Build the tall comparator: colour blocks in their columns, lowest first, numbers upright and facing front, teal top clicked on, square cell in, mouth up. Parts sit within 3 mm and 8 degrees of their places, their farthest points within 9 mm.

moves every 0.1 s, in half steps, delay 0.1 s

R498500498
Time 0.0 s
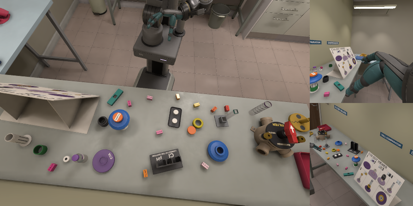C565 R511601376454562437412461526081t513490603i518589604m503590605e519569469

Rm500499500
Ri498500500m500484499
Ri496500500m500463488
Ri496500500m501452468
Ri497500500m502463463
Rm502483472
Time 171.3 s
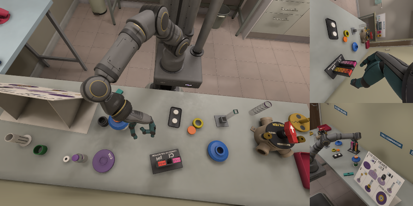C565 R497619273507584446599499510029t513511604i512567606m505537562e503579362

R498488500496500501500e453520523
R492476500491502502500e456518526
R489470501489502501500e465516526
R489470501489502501500e472512520
R492478500494502500500e482508514
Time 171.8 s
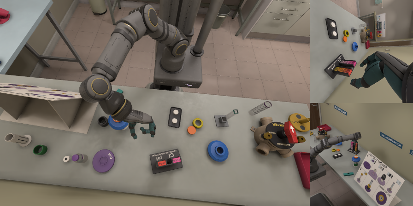C565 R496617273506583444600499510029t513511604i512568606m505537562e495583367

hold
hold
hold
hold
R495504511
R487510528
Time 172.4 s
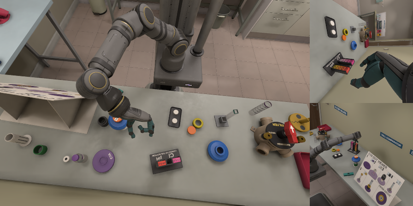C565 R495614273505581442600500509029t513511604i512568606m505537562e492584368

R472518555500506500500
R458526578500512500500
R447534598500520500500
R442540607500528500500
R439546611502534500500
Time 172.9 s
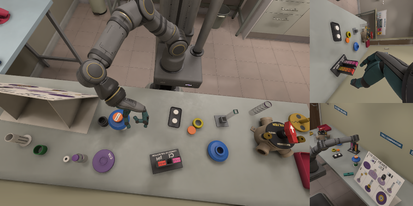C565 R490618283502581441600500504029t513511604i512568606m505537562e492580379

R439548611502536500500
R439552611502536500500
R440556609502536499500
R440562607502534499500
R443566605502534499500
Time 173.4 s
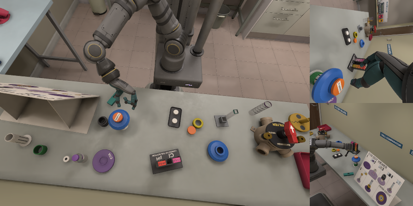C565 R477628305488581442598500480029t513511604i512568606m505537562e500572398

R444570601502534500500
R445574597502534500500
R446580594502536500500
R447584590502534500500
R451584580502528500500
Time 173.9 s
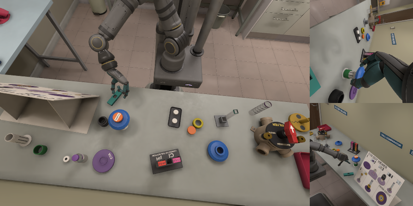C565 R465642326475581447590500457029t513511604i512568606m505537562e505571407

R456580567502520500500
R468564546
R481546526
R491526510
hold
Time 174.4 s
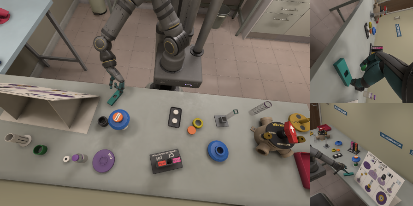C565 R457656339468581451584500446029t513511604i512568606m505537562e501576414

hold
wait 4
R501498496
hold
hold
R500500498
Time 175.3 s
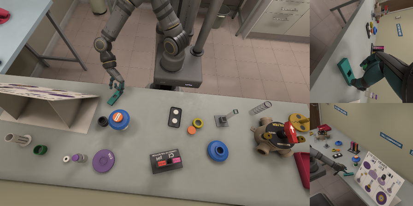C565 R457658339468582452584500445029t513511604i512568606m505537562e500576414

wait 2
R499508496
R496518493500498498500
R493534486
R492544483
R492546482500498500500
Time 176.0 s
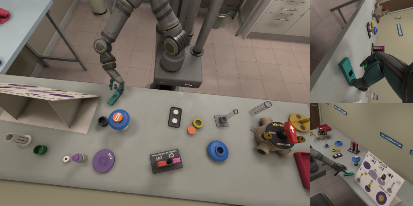C565 R456660338469582452584500446029t513511604i512568606m505537562e498578414

R492540483500498500500
R495530488
R496520493
hold
hold
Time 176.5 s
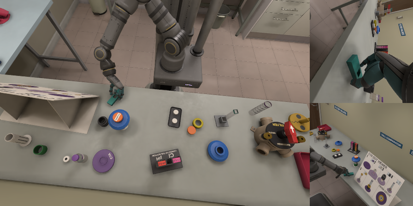C565 R455668335470582451585499447029t513511604i512568606m505537562e492583414

hold
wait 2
Rt500505500i500495500
hold
Rt500505500i500495500
Rt500504500i500494500
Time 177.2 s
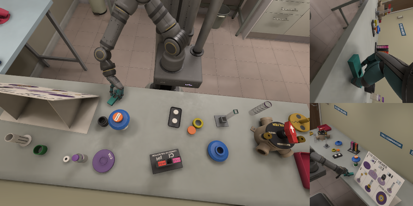C565 R455668335470582451585500447024t513514604i513564606m505536562e491583414

Rt500504500i500494500
Rt500504500i500494500
Rt500504500i500493500
Rt500501500i500496499
Rt500507499i501492498m500500499
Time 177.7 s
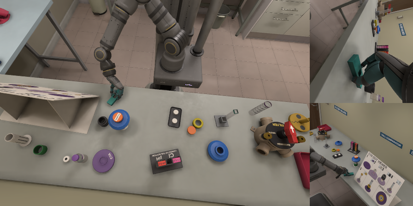C565 R455668335470582451585500447017t513518605i512558606m505536562e491583414

Rt501512497i502488496m500500497
Rt501515496i502487496
Rt501516496i502486496m500500497
Rt501515497m500500497
Rt501514497
Rm500500497
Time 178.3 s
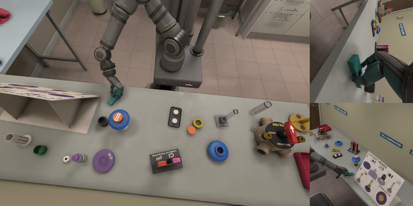C565 R455668335470582451585500447015t513518604i513556605m505537558e491583414

hold
R500498498
R500492498m500500498
R500480498
R500450494
R497420487m500501498
R492392473
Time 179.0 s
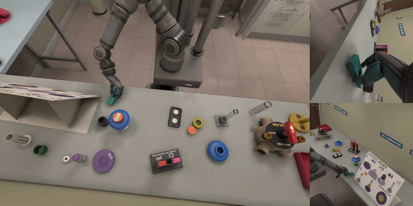C565 R455665335470582451585499447016t513518604i513556605m505537554e493582414

R490378456
R491376436500506500500
R494380418500512500500
R500392403500520500500
R505402390500524500500
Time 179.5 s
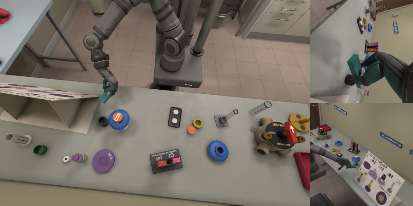C565 R453643327468582452583500445016t513518604i513556605m505538553e501574407

R514414380498526500500
R523426374498526500500
R537440371498528500500
R547450370498528500500
R561462371500528502500
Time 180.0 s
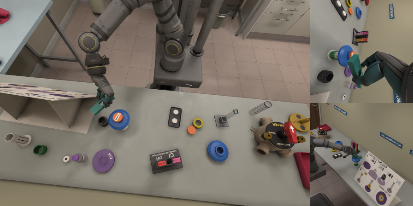C565 R456626304461582459573500431016t513518604i513556605m505538553e504570396

R573472374498526501500
R586482379498526501500
R595492386498526500500
R605502394500526500500
R611508402500526500500
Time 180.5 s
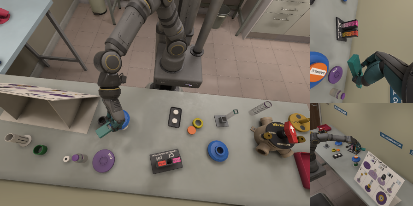C565 R470621280454582466559500419016t513518604i513556605m505538553e510568383

R618516410498526501500
R624520418498526501500
R630528427498526500500
R632532434498526500500
R634538443498528500500
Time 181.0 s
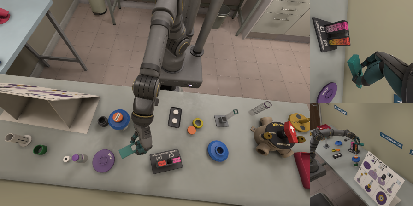C565 R495625261448582476541500409016t513518604i513556605m505538553e521568369

R632542449498528500500
R617542459498530500500
R598540471498528500500
R566530482498522501500
R539522491
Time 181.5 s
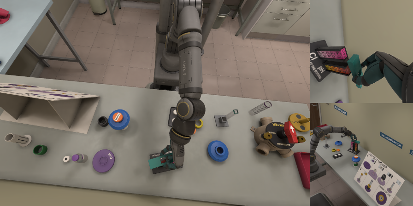C565 R516632253445582486525500403016t513518604i513556605m505538553e531571360

R517512496
hold
hold
R500500500
hold
hold
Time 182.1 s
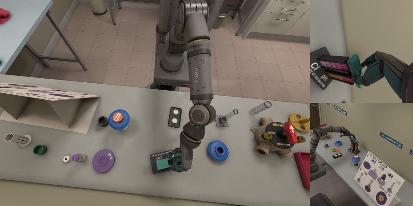C565 R521635252444582488519499402016t513518604i513556605m505538553e535573358

hold
hold
hold
R498500501
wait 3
R495504503
R495508505502502499500
R495512505
R495516503
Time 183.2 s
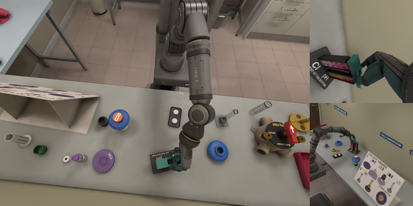C565 R521636253444582489519499402016t513518604i513556605m505538553e535573358

R498516501
R498516500
hold
Rt502515496
hold
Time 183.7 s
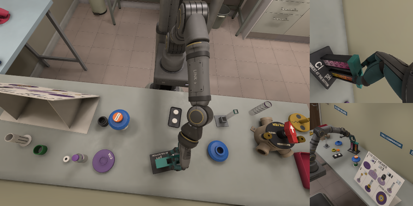C565 R521639253444582489519500402016t513518604i513556605m505538553e535573357

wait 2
R500500500
R500496500
R500490500
R498486500
R498484500
